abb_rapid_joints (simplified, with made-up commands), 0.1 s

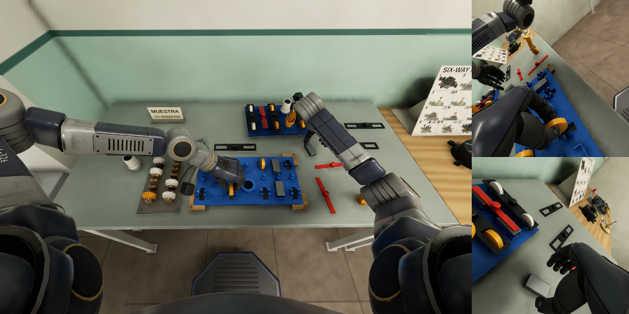R joints 36 57 -68 76 14 -107 96, 562 -317 899, 0 1 -100, 26 -97 -1, 55, tips 15 12 124, 22 82 126, 4 81 125, -12 82 122, -28 84 110. L joints 36 94 -116 109 111 -29 -38, 356 15 913, 0 -4 -100, 4 100 -4, 9, tips 16 -34 124, 21 -58 126, 4 -58 126, -13 -51 121, -28 -53 109. Torso joints 595. Base. Head 0 55. Camera 106 0 1445, 57 0 -82, 0 -100 0
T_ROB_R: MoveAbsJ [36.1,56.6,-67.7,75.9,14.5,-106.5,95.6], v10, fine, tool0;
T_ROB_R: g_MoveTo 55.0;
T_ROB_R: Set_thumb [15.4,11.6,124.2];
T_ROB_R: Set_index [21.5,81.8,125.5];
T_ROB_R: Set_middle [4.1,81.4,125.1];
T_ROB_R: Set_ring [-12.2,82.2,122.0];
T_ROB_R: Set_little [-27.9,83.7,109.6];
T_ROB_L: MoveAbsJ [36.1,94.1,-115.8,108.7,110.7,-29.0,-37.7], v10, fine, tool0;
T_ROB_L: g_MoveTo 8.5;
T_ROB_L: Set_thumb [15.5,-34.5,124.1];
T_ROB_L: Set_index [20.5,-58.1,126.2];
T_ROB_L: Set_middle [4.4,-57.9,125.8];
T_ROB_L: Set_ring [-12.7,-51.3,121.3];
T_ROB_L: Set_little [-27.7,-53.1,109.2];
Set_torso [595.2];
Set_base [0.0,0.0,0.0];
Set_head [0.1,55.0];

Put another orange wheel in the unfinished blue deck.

T_ROB_R: g_MoveTo 55.1;
T_ROB_R: Set_thumb [15.5,11.3,124.3];
T_ROB_R: Set_index [21.4,82.2,125.0];
T_ROB_R: Set_middle [4.1,81.3,124.9];
T_ROB_R: Set_ring [-12.2,82.4,122.0];
T_ROB_R: Set_little [-27.9,83.9,109.6];
T_ROB_L: MoveAbsJ [37.2,93.5,-115.7,109.2,110.6,-28.4,-38.2], v50, fine, tool0;
T_ROB_L: g_MoveTo 0.0;
T_ROB_L: Set_thumb [17.4,-53.2,117.2];
T_ROB_L: Set_index [20.5,-44.1,120.2];
T_ROB_L: Set_middle [4.1,-51.3,123.0];
T_ROB_L: Set_ring [-12.6,-51.5,121.1];
T_ROB_L: Set_little [-27.6,-53.9,109.2];
Set_base [-0.2,-0.2,0.0];
Set_head [0.0,54.9];
